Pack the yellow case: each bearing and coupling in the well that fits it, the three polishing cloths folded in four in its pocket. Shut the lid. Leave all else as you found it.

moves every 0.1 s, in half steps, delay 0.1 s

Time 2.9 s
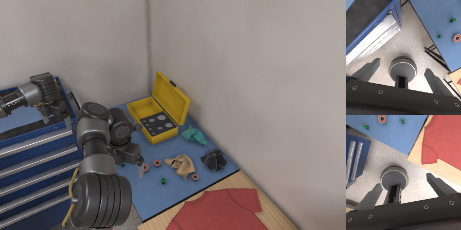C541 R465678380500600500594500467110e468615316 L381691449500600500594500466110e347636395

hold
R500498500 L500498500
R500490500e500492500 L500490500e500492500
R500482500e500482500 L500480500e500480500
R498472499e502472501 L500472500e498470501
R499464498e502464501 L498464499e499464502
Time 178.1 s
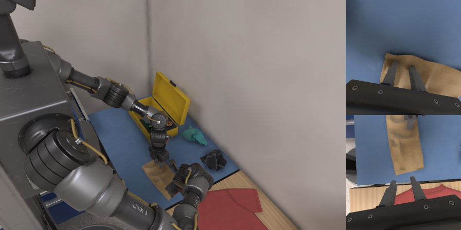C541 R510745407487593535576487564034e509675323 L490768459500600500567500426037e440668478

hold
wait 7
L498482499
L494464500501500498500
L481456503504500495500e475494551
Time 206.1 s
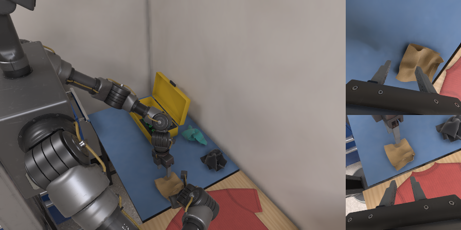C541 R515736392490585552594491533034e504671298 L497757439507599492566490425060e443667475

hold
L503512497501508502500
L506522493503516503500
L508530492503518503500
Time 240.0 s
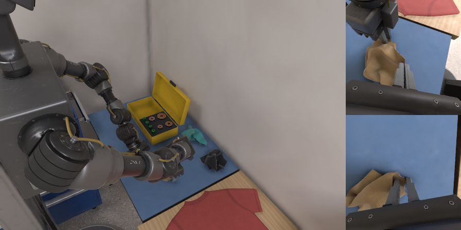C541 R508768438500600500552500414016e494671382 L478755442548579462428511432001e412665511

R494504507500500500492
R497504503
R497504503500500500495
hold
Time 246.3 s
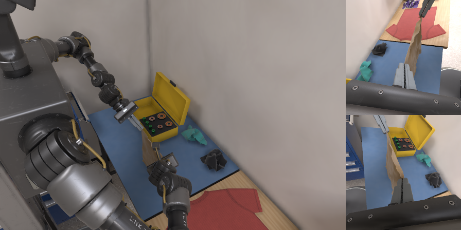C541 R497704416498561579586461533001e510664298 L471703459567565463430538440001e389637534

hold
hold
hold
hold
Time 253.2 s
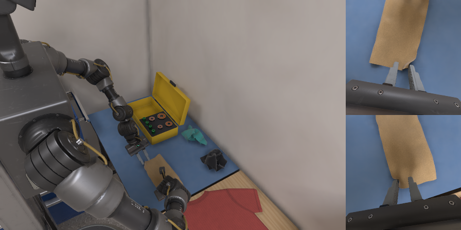C541 R501763416498588547586478546030e504679324 L473763461539589477420520443030e413661514

R506456487499502502500 L497462510499470520500
R510462486499504502500 L502472509497466520500
R514470487498506501500 L502484507498466516503
R515476490497508503500 L506490508499464512500
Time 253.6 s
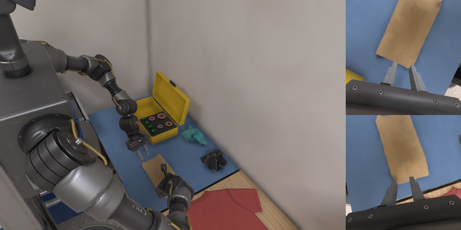C541 R503755413498588547587478544030e507676320 L472757463532593483432510427033e416656516

R515480490499508504500 L507494506499462512500
R517480490499508504500 L508494508499462512500e518500488
R517480490499510504500 L507496506499462512503e520500489
R519480491499510502500 L511496507499462510500e518502486
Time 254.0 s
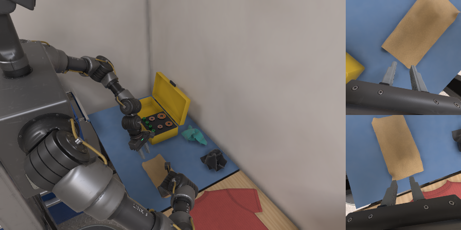C541 R507750411499589546590481538030e510673317 L474755465527596491456504410036e419657513

R518482488498508501500 L509498507499462512500e516504486
R520480489498508501500 L510496509497462512500e519502484
R517480490499508504503 L509496507499464512503
R517482490499510504500 L508496508499464510500
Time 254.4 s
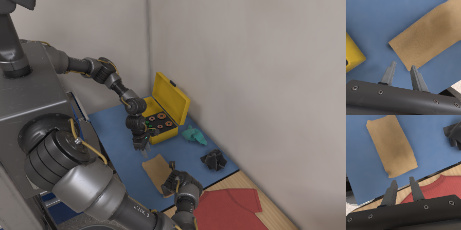C541 R511746409500589545593483533033e511671316 L475754466521598496481500402039e423657510

R520480489499510504500 L509496507499464512500
R520480489499508504500 L509496507499462512500
R520480489498508501500 L511494507499462512503
R517482490498508501500 L509496507499462510500
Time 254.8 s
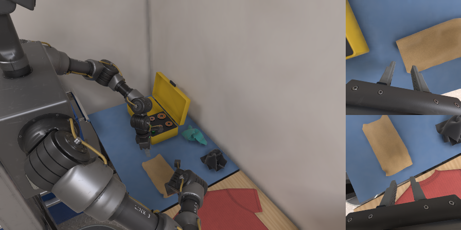C541 R514743407501590544595485528033e513669314 L477754467515599499505498400042e426658507

R517480490499508504500 L509496507499464510500
R517480490499508504500 L507496504499464512500
R518480488499508502500 L509496507499464512500
R515484490499508502500 L507496504497468510500
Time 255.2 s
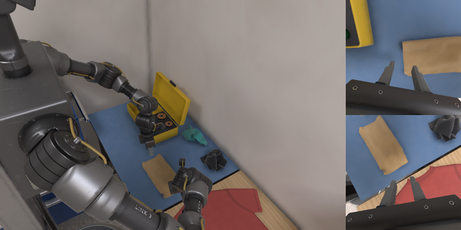C541 R518739405502590543597487522033e514666313 L479753469507600501531499405042e429659503

R515486492498508501500 L507496504498470508503
R512488495498506501500 L505498504500476508500
R509488496499504502500 L505498504500482506500
R505492495 L501498502499490504500
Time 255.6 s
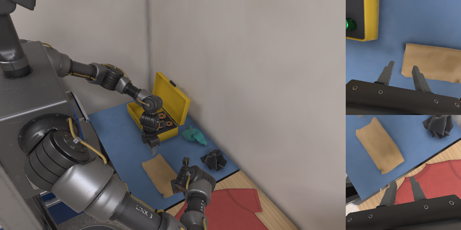C541 R521736403503591542598489518033e516665312 L480752470500600500549500413045e433659500

hold
L500500500500498500500
hold
hold
hold
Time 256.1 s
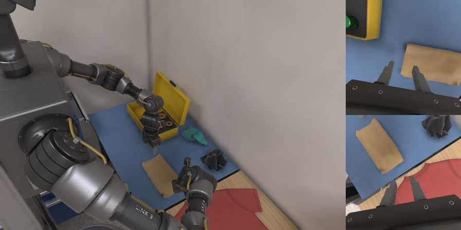C541 R521735403503591542598489517033e516664312 L480752470500600500552500415045e433659499

hold
L497516495e504502495
L496532491500500500497
L495546486
L497550487
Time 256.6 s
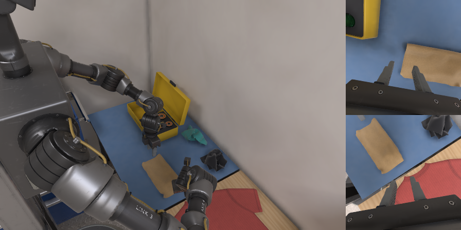C541 R521735403503591542598489517033e516664312 L480755469499600500552500415045e434660498

L496550491
L497544495
L498534499
L501524498
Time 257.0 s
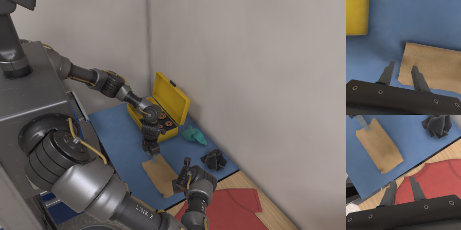C541 R521735403503591542598489517033e516664312 L480766467499600500552500415042e434666492

L500514500
L500506500501500498495
L501504498
L503504497502500501489
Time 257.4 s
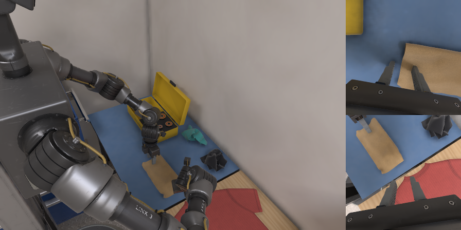C541 R521735402503590542598489517033e516664312 L480768467500600500552500415041e433666491

L503504497
L501504498500500500495
L503504497500500500500
L501504496500500500495
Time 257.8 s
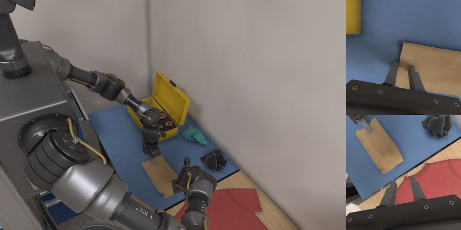C541 R521735402503590542598489517033e516664312 L480768466500600500552500414026e434666491

L504504495
L502504494502500501494
L504504493
L502504494
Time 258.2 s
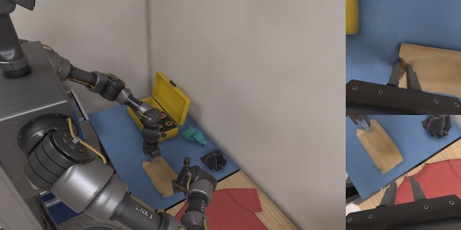C541 R521735403503591542598489517033e516664312 L481768465500600500552500414016e435667490

L502504494
hold
hold
hold
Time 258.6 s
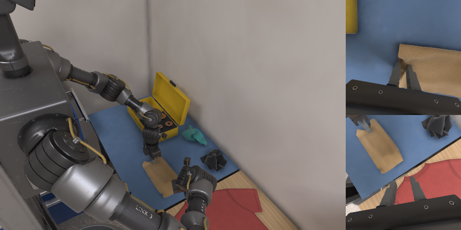C541 R521735403503591542598489517033e516664312 L481768464500600501552501414015e435667489

L498496501498500501510
L497488503498500501527
L500480506500500500500
L505478504501500498522
L506482502500500500500
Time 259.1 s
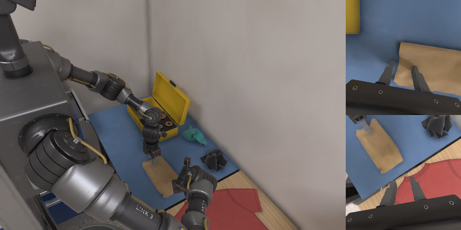C541 R521735403503591542598489517033e516664312 L481765465500600500551500414049e435665491

L506492500
L505506497
L502518499
L498526499
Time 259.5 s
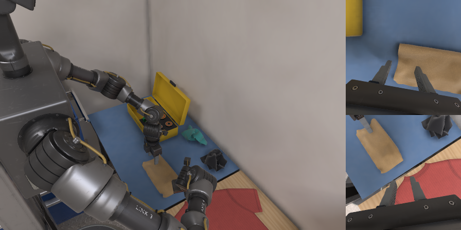C541 R521735403503591542598489517033e516664312 L482764465500600500552500414057e436665491

L500524500
hold
L500504500
hold
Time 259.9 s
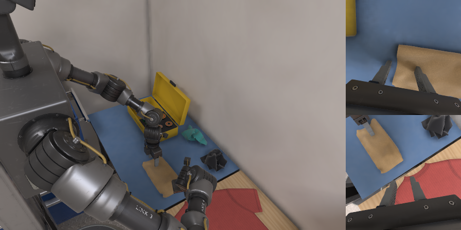C541 R521735403503591542598489517033e516664312 L482768465500600500551500414057e436666488

hold
L499504502502500501495
hold
hold
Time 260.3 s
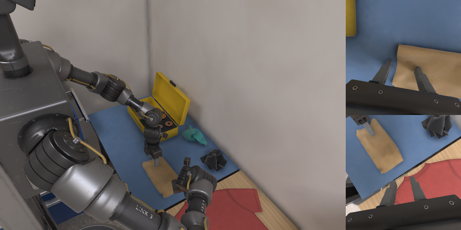C541 R521735403503591542598489517033e516664312 L482768465500600500551500414057e436667488

hold
L498504501500500500494
hold
L497504503
